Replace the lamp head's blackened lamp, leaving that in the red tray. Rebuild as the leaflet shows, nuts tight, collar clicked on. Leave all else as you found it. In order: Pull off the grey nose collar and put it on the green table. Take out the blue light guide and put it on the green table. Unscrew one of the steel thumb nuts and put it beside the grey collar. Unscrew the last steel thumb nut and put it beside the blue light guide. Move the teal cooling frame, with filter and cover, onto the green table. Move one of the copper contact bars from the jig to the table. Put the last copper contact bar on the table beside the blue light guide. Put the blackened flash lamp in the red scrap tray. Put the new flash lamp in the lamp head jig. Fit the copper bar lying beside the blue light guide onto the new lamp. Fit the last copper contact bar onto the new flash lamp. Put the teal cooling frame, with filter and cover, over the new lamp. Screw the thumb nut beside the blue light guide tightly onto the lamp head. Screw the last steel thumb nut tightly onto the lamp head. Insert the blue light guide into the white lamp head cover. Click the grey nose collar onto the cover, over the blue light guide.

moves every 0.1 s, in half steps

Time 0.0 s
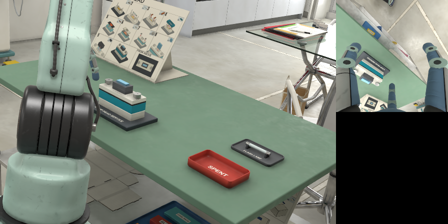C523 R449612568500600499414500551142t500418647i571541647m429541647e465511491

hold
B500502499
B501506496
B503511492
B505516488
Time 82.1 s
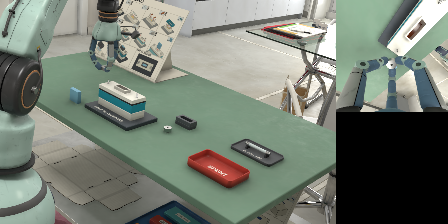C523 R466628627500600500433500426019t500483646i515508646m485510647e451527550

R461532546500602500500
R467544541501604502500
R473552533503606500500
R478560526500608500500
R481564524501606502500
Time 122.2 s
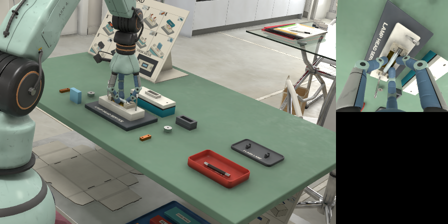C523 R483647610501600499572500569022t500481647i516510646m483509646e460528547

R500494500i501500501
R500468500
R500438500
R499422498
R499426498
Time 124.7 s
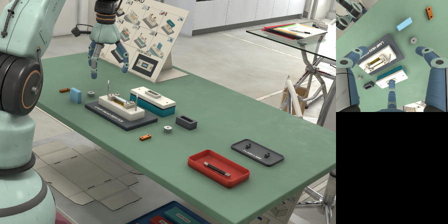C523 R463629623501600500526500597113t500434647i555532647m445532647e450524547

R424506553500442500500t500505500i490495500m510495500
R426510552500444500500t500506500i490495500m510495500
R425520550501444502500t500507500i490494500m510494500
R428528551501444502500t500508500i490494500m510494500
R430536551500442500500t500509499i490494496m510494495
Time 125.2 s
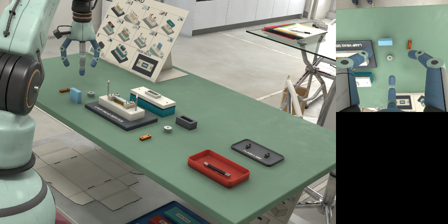C523 R444634637500600500473500596084t500444647i541524647m460523647e442533557

R433542548500442500500t500509500i490494492m510494491
R438552544501442502500t500509500i489494488m511494487
R449558535501446502500t500511496i490494489m510494490
R467572523501456502500t500512492i491494493m510494494
R483574511503470500500t500512489i497498497m503498498
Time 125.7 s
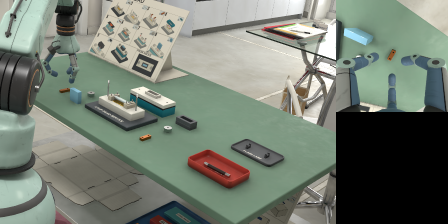C523 R430650647500600499432500573048t500461641i525514633m476514633e435548568

R495546504503486500500t500512489i496498499m504498499
R500516500t500510493i497499500
R502500499500500500500t500508497
Rt500502501i498499499m502499499
Rt500499502i492495496m508495496
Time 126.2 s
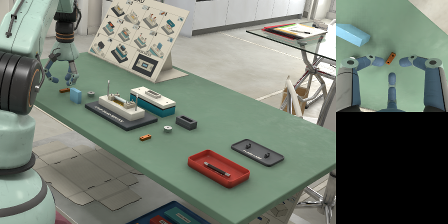C523 R430654647500600500429500570036t500473634i522513632m478513632e435551569

Rt500498499i499499500m500499500
R500502500t500504498i499499500m500499500
R498518501t500503498i503502502m496502502
R498536501
R500540500t500501500i502501501m499501501
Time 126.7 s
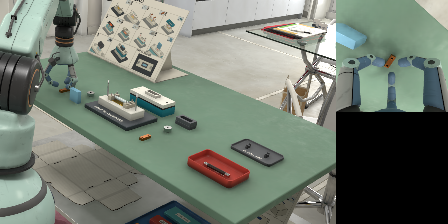C523 R430659647500600500429500570033t500475632i521512632m478512632e434553570

R500530500t500506500i495497500m505498500
R500516500t500512500i490494500m510494500
Rt500512500i489494500m510494500
Rt500502500i499499499m502499499
R500500500t500499498i499499497m501499497
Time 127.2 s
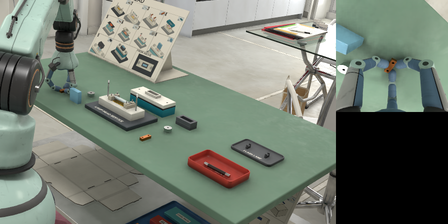C523 R430662647500600500429500570017t500483633i513509633m486509633e434555571

Ri500498497
Rt500503498i497497499m502497499
Ri498498500
hold
Ri499498499
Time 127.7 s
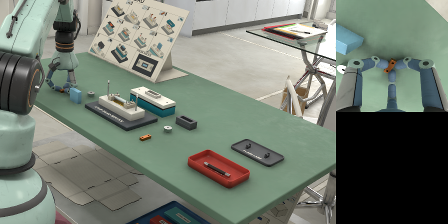C523 R430662647500600500429500570016t500483632i513508632m487508632e434555572

hold
R500498500
R500488500
R503474497
R517452489
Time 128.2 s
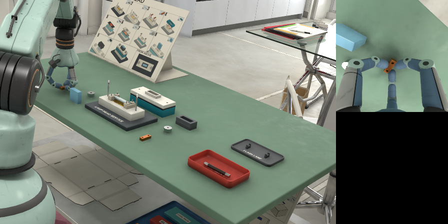C523 R431658646500600500429500570016t500483632i513508632m487508632e435553571

R536432475
R563422457
R584424442
R595428436
R598436433i500497499m500498499
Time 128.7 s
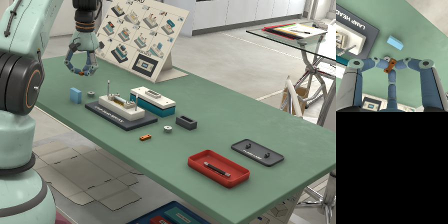C523 R451638633500600501429499570016t500483632i513508632m487508632e444534558

R603452429497502500500
R605474430
R595510439
R575540450
R542554472
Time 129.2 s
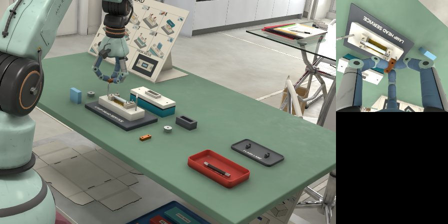C523 R474638617499600500429499571016t500483632i513507632m487508632e455526547

R515552490
R500532500
R498510501
R500500500
hold
hold
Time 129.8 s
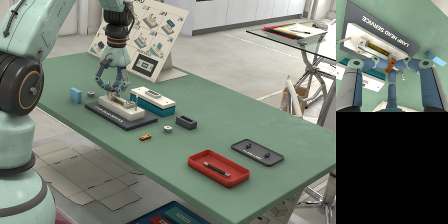C523 R475644616500600500429500571016t500483632i513507632m487508632e456529549

R500504500502504499500
R500506500502506499500
R500506500
R500506500
R500506500
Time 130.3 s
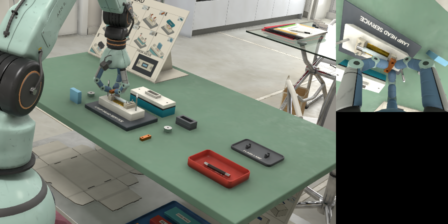C523 R475646616500600500431500573016t500483632i513507632m487508632e456529550

R500506500
R500508500
R500508500
R500508500
R500506500
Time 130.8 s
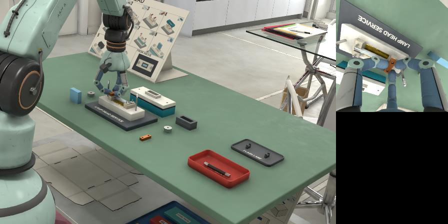C523 R475648616500600500431500573016t500483632i513507632m487508632e456530550

R500504500
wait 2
Ri500498500m500498500
Rt500501500i500499500m500499500
Rt500499500i501501500m499501500
Rt500497500i503502500m497502500
Rt500495500i505503500m495503500
hold
Rt500497500i503501500m497501500
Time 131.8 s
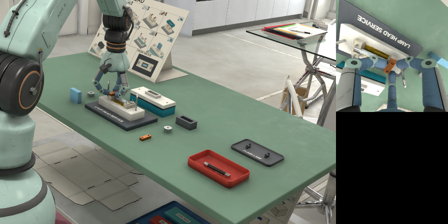C523 R475648616500600500431500573025t500478632i517510632m483510632e456530551

Rt500498500
R500496500
R500478500
R500458500t500501500i501501500
R500446500i502501501m499501501
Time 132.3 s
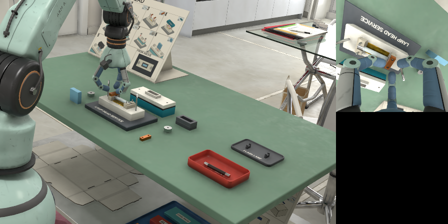C523 R475643616500600500431500573028t500477632i518510632m482511632e456528549

R502444496500508500500t500499501i503502501m497502501
R512452480498546501500
R525460461500588503500i502501500
R535478445501608502500t500499500
R540496435500610500500
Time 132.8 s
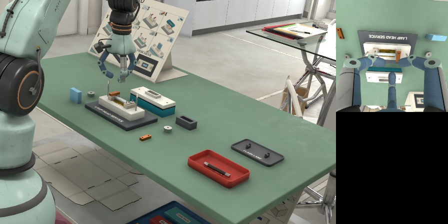C523 R479632609500600501479499598033t500476633i521512633m479512633e456520540

R543504433498612501500
R543504433498612501500
R543504433500612500500
R541504434500610500500
R540506435500610500500
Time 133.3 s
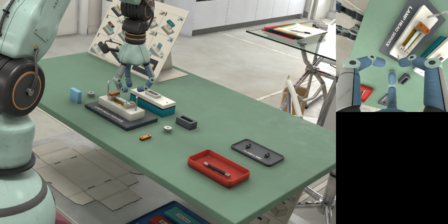C523 R491633590500600501574499567033t500475633i521512632m479513633e459515530

R540510435498612501500
R538526439498610501500
R534540448500608500500
R528556456500612500500
R523564462500608500500
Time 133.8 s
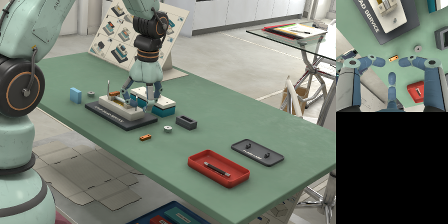C523 R500642575500600501595501469033t500475633i521512632m479513633e464515527

R521566466500584500500
R520562470500556500500
R513538481499530498500
hold
R499500498
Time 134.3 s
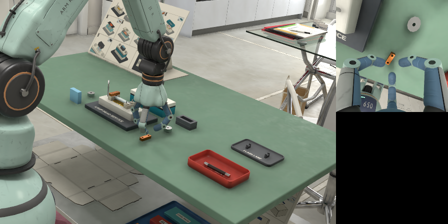C523 R504654569500600500570500429033t500475633i521512632m479513633e470520530

hold
R500504500
R500520500
R500534500500498500500
R501536502
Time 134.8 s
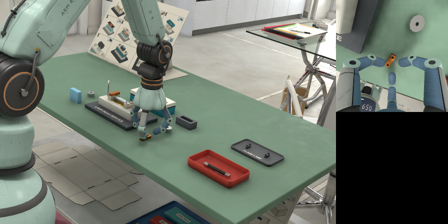C523 R504658569500600500571500429033t500475633i521512632m479513633e472523532

R500530500t500506500i495497500m505497500
R498516501t500513500i490494500m510494500
Ri490494500m510494500
R500502500t500499499i499500499m501499499
Rt500498498i499499497m501499497
